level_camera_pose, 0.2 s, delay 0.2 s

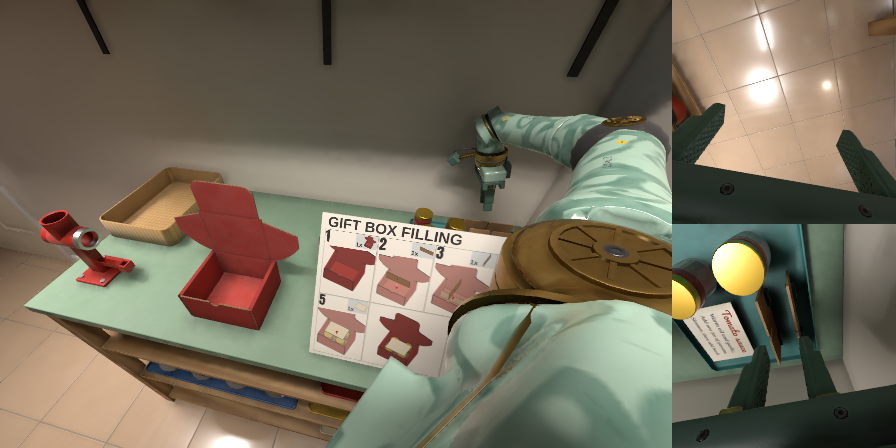R 413 444 582, 23 97 -11, 21 6 98, 30. L -588 539 -277, 0 100 0, -67 0 -74, 110. Base. Head -48 42. Camera 579, 0 67 74, 100 0 0
R603611396523597489521506598030 L353635181500600500433500426110 B500500500 E500500

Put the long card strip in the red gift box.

R607617397528596495520499598030
